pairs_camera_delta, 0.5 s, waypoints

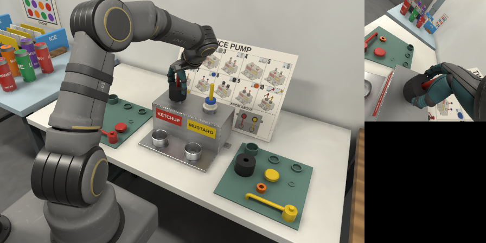R -14 -113 902, -2 80 60, -54 -52 67, 52, tips 12 6 104, 20 70 105, 6 71 105. Base. Camera 616, 2 -80 -60

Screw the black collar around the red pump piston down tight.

position x=+0 y=+2 z=+1 rotation rx=-2.0 ry=+50.1 rz=+37.5 grip=-15 thumb thumb_x=+1 thumb_y=+16 thumb_z=-1 index index_x=-1 index_y=-8 index_z=-1 middle middle_x=+0 middle_y=-7 middle_z=-1 | base forward=+0 left=+0 turn_left=+0.0
